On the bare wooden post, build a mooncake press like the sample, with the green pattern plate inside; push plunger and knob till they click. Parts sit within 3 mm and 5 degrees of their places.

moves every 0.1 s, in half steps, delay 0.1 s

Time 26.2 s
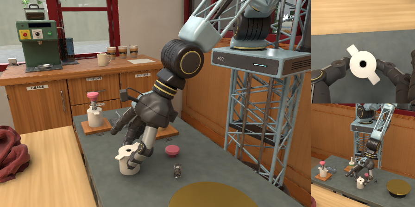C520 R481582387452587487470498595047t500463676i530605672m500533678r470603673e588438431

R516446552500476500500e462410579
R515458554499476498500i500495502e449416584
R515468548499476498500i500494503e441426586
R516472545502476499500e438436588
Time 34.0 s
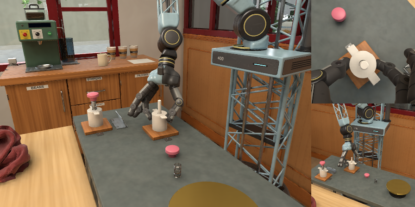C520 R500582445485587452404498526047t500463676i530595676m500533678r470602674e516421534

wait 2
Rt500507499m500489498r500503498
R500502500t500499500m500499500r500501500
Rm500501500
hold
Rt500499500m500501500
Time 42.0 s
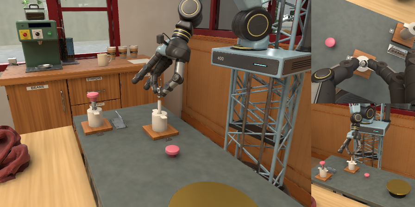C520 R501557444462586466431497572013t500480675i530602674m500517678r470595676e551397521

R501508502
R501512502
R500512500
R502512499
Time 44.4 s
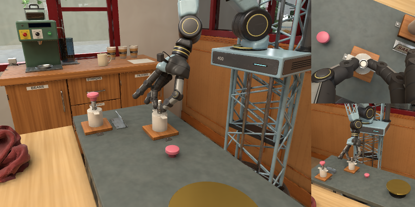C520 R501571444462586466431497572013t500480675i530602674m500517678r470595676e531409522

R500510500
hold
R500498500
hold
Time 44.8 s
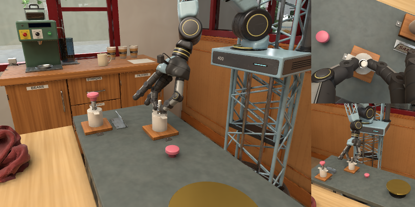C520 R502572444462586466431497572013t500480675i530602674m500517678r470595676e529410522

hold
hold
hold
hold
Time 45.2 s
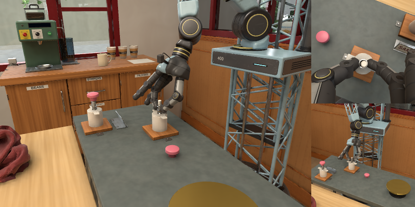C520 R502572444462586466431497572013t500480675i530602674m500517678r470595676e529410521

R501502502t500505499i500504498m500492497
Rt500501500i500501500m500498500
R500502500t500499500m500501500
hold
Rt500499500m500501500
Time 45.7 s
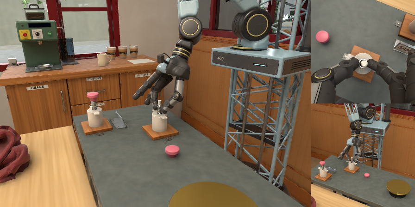C520 R502572444462586466431497572016t500479676i530601674m500518678r470595676e529410522

hold
Rt500496500i500506497m500505500r500505497
R500498500t500491500i500513491m500510500r500515492
R500480500t500488500i500517488m500511500r500520488
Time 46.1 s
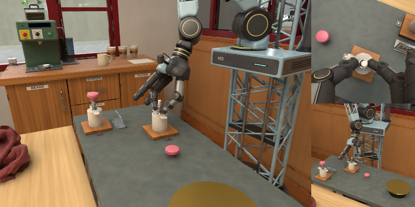C520 R502572444462586466431497572021t500476676i530603673m500521678r470598674e529410522

R500460500t500488500i500512491m500511500r500519488
R502434493502496499500t500488500i500512491m500511500r500514490e575450514
R503426480501490497500t500488500i500508493m500511500r500509493e576452518
R509462452501480497500t500488500m500511500r500505495e533480492
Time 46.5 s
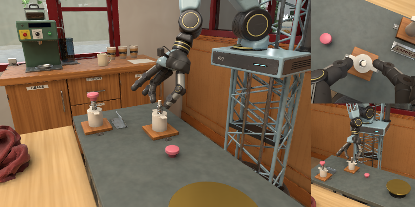C520 R502562443462586466429497571049t500463676i530620661m500535678r470620661e543401524

R515512427504468499500t500492500i500503497m500508500r500503497e479516463
R516548412506464498500e443542446
R516558412505462496500
R518560413503462497500
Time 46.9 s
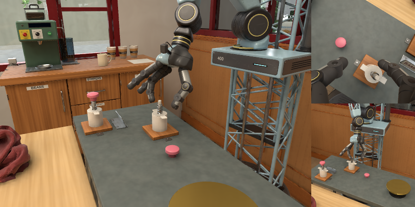C520 R505565428472588461415496553067t500454676i530624657m500544678r470624657e535407513

R517560416504464499500r500501500
R517554426504470499500
R515544440502474499500
R509530459502482499500
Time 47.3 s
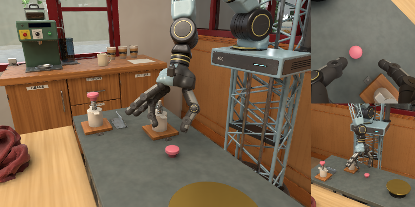C520 R509577411484590459405496530068t500453676i530624657m500544678r470625656e527417498

R504520475502488499500
R504508486
hold
hold
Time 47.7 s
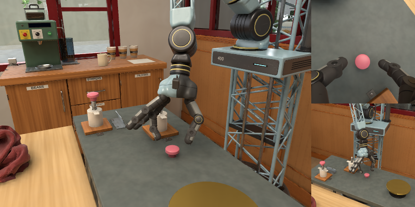C520 R510581406487590458403497523068t500453676i530624657m500544678r470625657e527419493

hold
R500512500t500502500m500498500
R498524501t500505500m500495500
R497534499m500495500
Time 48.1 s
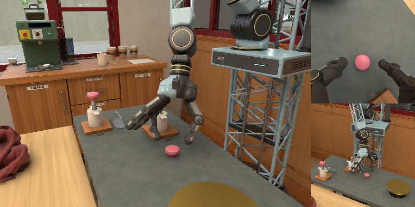C520 R510583406487590458403496523066t500454676i530624657m500544678r470625657e524421493

R500536500t500505500m500495500
R502530499t500505500m500495500
R498522501t500505500m500495500
R500510500t500506500m500494500
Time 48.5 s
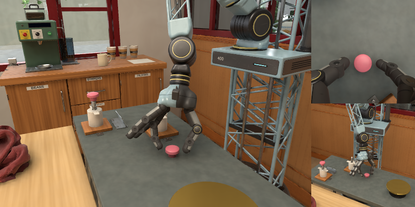C520 R510589406487590458403497523055t500460676i530624657m500538678r470625657e517428494

Rt500506500m500494500
R501500502t500506500m500494500
Rt500506500m500494500
Rt500506500m500494500
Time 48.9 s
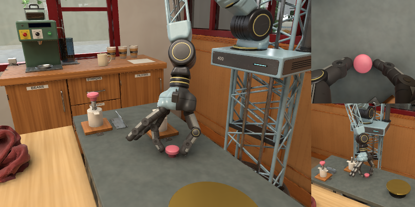C520 R510590406487590458403496523041t500466676i530624657m500531678r470625657e516429494

Rt500502500m500499500
Rt500504499i500499501m500493498r500499501
R500500500t500508498i500495505m500487496r500495504
Rt500511496i500493506m500482494r500491507
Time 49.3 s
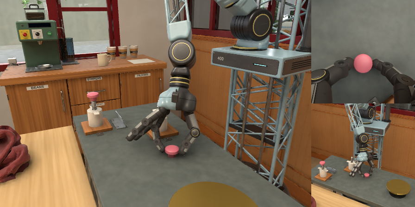C520 R510590406487590458403497523036t500468676i530623658m500528678r470623659e516429494

Ri500492506m500484495r500492506
Rt500512497i500492506m500483495r500492506
Ri500492506r500492505
R500496500t500515495i500492505m500477492r500492505
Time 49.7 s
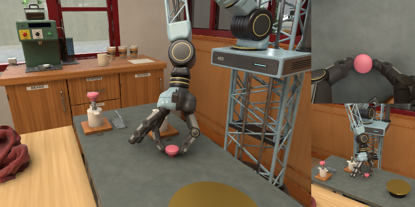C520 R510590406487590458403497523035t500469676i530613666m500528678r470612667e516429494

R500484500t500526490i500492505m500461483r500492505
R499466504499502498500t500537483i500492505m500447470r500492505
R495446523500508500500t500537483i500492505m500447469r500492505
R492432543500516500500i500492504r500492504
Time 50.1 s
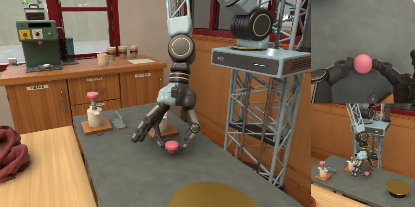C520 R509584407486590458403497525033t500470675i530603673m500527678r470602673e523422495

R488428562500524500500r500494503e560432549
R485432573500528500500i500496502r500495502e563434552
R484438580500530500500i500497501
R484438580500530500500
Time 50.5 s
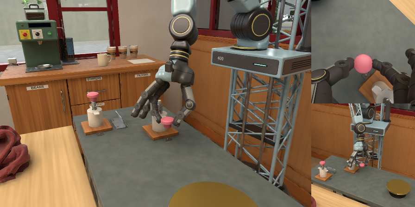C520 R506569422478590461410497544033t500470675i530597675m500527678r470596676e536408507

R484440580502530499500
R485446577502528499500
R487456566500526500500
R488472557502522499500
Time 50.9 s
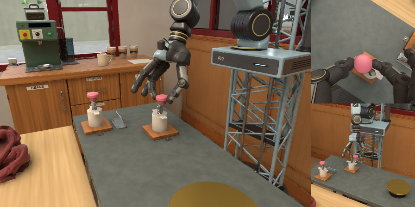C520 R503557438471590466421497561033t500470675i530595676m500527678r470595676e555396512

R491494541503514501500
R498510518503508501500
hold
R499506503
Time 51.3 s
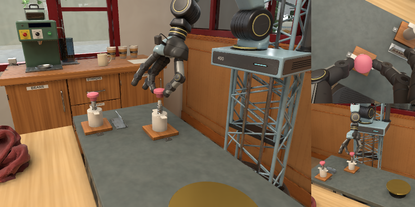C520 R501557444468590470426497567033t500470675i530595676m500527678r470595676e557395513

hold
hold
hold
R500504500
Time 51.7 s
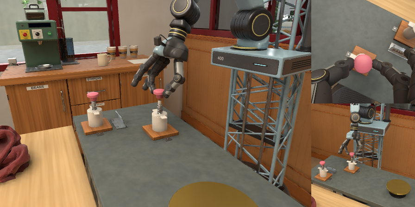C520 R501558444468590470426496567033t500470675i530595676m500527678r470595676e557395513

R500508500
R498512501
R498512501
R500510500
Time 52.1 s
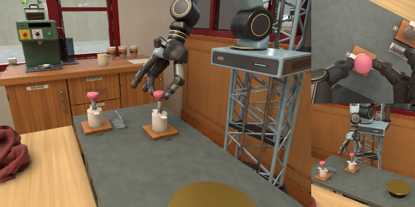C520 R501560444468590470426496567033t500470675i530595676m500527678r470595676e553397514

R500510500
R500510500
R502512499
R500512500
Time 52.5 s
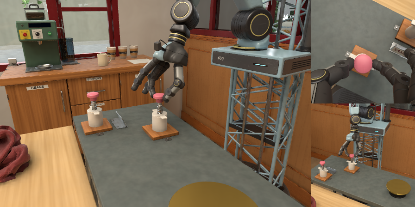C520 R501562444468590470426496567033t500470675i530595676m500527678r470595676e549399515

R500512500
R500510500
R500498500
hold
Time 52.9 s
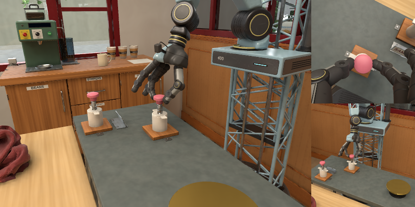C520 R501563444468590470426496567033t500471675i530595676m500527678r470595676e548399516

hold
hold
R500500500
hold
R500502500
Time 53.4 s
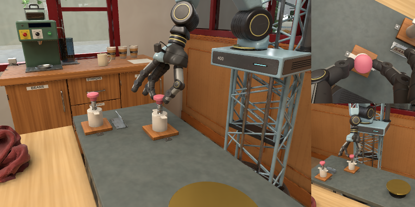C520 R501563444468590470426496567033t500471675i530595676m500527678r470595676e548399515

R500506500
R500510500
R500516500
R500520500
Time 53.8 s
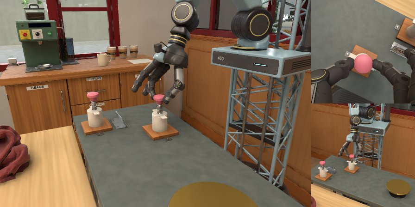C520 R501563444468590470426496567033t500471675i530595676m500527677r470595676e546400516

R500522500
R500526500
R498530501
R497502499500500500500
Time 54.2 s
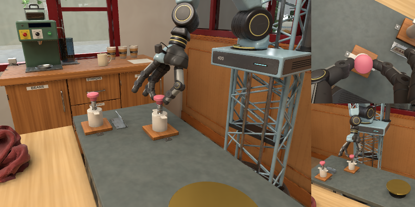C520 R501564444468589469426496567033t500471674i530595676m500528677r470595676e545400517

hold
R499504498
hold
hold
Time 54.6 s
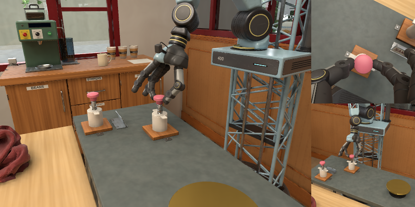C520 R501563444468589469426496567033t500471675i530595676m500528677r470595676e546400517

hold
R498502501501500497500t500531487i500499500m500453476
Rt500513496m500478493
R499500498t500499500i500501500m500499500
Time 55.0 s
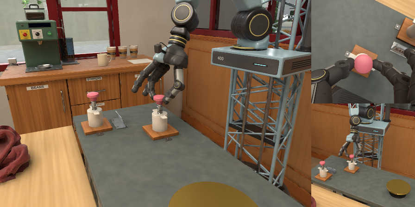C520 R501563444468590470426496567034t500471675i530594676m500528677r470595676e547400516

Ri500501500m500500501
Rm500501500
Rt500500499
Rt500498500m500501500
R500498500t500494500i500507497m500505499r500507497
R500486500t500488501i500516491m500510500r500518490
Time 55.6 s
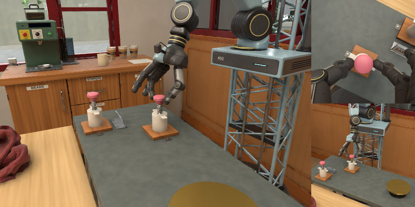C520 R501563444469590470426496567040t500468675i530596676m500531678r470595676e547399515

R500474500t500486501i500517490m500512500r500520488
R501472502t500487501i500516489m500512501r500517488
R503478503t500488500i500513491m500511500r500513491e532486499
R501482504t500490500i500510492m500510500r500509493e526488501
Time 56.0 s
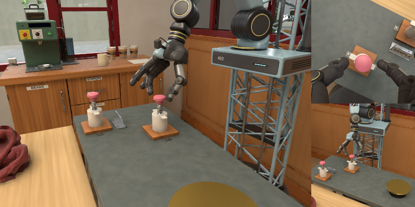C520 R501559444468590470426496567067t500454676i530615664m500545678r470617663e555396514

R501482504i500507495e532488493
R504480501e538486489
R503480501498500501500t500498500r500501499e528488501
R501480502r500501499e510492522
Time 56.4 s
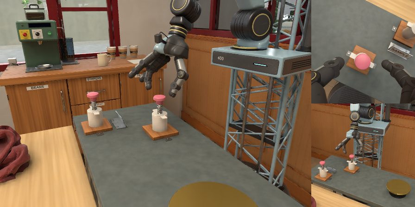C520 R502554445469590470426496567082t500446676i530624657m500552678r470624658e562393513

R502482506500500500500e498496537
R507478508e505494539
R515476512e517490536
R518474515e523488534
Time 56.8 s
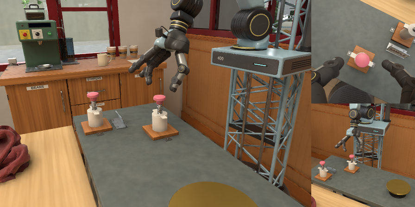C520 R503550446468590470426496567083t500446676i530624657m500552678r470624657e564392521

R517476517e525490534
R514476516e525490534
R516478516e523492530
R515480514e524492527
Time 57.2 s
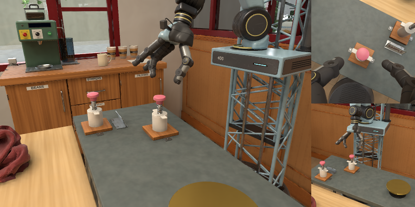C520 R507545450468590470426496567083t500446676i530624657m500552678r470625657e570389527

R514482514
R513484512
R513484512
R513484512
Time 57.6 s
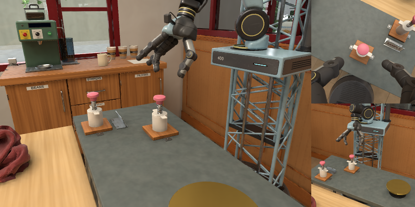C520 R510541452468590470426496567083t500446676i530624657m500552678r470625657e576388532

R510488511
R506494506
hold
R499500498
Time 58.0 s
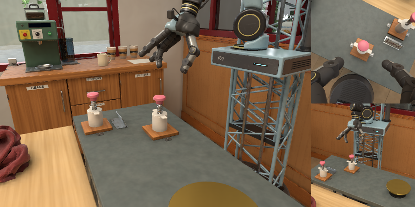C520 R512538454468590470426496567083t500446676i530624657m500552678r470625657e578387534

hold
hold
hold
hold
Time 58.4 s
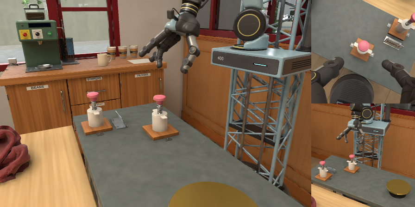C520 R512539454469590470426497567083t500446676i530624657m500552678r470625657e578387534

hold
hold
hold
hold
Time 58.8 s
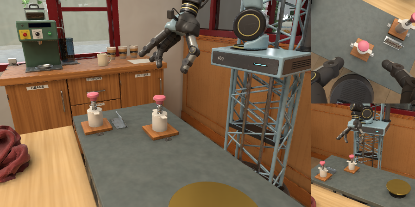C520 R512539454469590470426497567083t500446676i530624657m500552678r470625657e578387534

hold
hold
hold
hold
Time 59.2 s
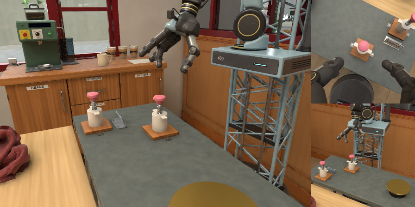C520 R512539454469590470426497567083t500446676i530624657m500552678r470625657e578387534

done
